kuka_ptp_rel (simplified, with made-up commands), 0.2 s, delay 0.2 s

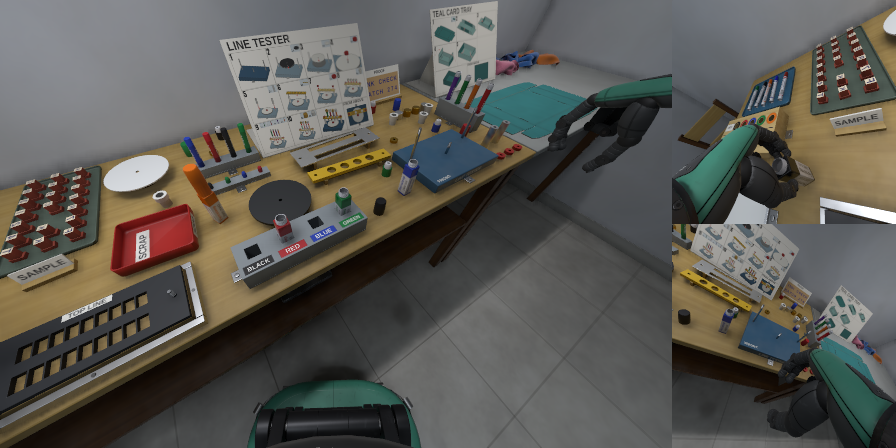R joints 96 93 -68 107 93 -69 4, 491 -422 200, -1 0 -100, 98 20 -1, 47, tips 15 16 124, 24 78 125, 7 78 125, -10 40 66, -21 39 59. L joints 76 138 -84 129 60 -51 73, 254 599 76, 0 0 -100, -47 -88 0, 32, tips 15 -24 125, 24 -71 126, 6 -71 125, -10 -40 66, -21 -39 60. Torso joints 185. Base. Camera 169 -3 423, 62 -2 -78, -3 -100 1

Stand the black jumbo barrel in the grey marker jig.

L: GRIP(8.4)
L: SET_thumb({thumb_x 0.1, thumb_y -2.8, thumb_z 0.0})
L: SET_index({index_x 0.0, index_y 3.6, index_z 0.0})
L: SET_middle({middle_x -0.5, middle_y 3.1, middle_z 0.0})
